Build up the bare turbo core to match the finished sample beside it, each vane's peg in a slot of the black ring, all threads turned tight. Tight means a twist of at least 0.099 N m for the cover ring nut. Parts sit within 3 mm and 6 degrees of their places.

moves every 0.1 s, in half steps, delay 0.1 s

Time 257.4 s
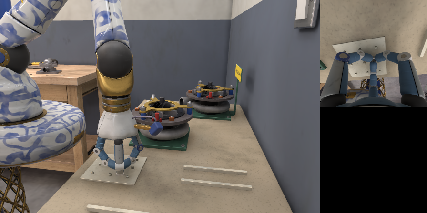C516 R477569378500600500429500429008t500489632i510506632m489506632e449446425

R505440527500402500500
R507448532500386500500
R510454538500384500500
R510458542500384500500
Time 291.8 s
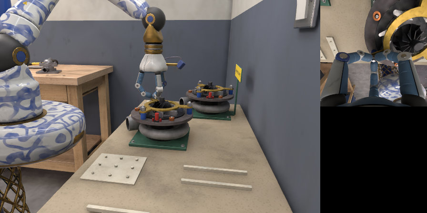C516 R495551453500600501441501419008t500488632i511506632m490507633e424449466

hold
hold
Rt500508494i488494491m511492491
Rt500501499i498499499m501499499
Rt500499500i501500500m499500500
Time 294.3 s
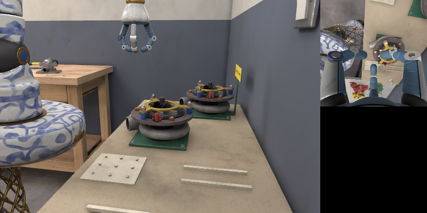C516 R481514459500600500585500447034t500475633i522512633m479513633e407430430

hold
hold
hold
hold
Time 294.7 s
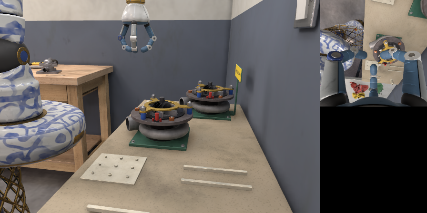C516 R481514459500600500584500446034t500475633i522512633m479513633e407430430

hold
hold
hold
hold
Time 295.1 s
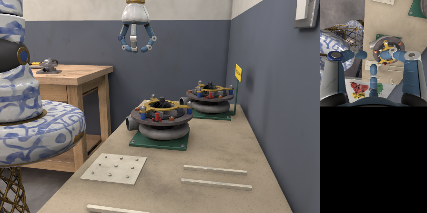C516 R481514459500600500584500446034t500475633i522512633m479513633e407430430

done
